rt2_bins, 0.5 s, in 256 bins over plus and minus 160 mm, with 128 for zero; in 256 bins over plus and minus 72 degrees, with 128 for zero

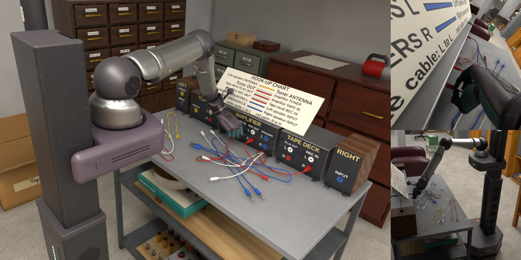R 680 85 29, 27 0 -96, 0 -100 0, 0, tips 16 38 106, 19 54 109, 7 44 67, -10 41 60, -22 41 54. Base. Camera -328 -666 697, 63 63 -46, 73 -68 6

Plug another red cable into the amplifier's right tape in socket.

0 117 127 125 128 128 128 255 126 112 136 125 145 138 128 128 128 128 128 128 128 128 128 128 128 128
